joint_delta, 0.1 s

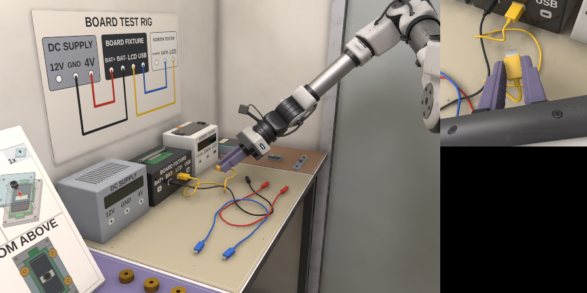R joints 65 117 -126 119 -135 -10 50, 743 -3 67, 51 62 -60, 77 -64 0, 19. Torso joints 642. Base. Camera 174 731 430, 59 -74 -32, -78 -62 0

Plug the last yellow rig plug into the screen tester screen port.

R531491524496542574507481 B500500500
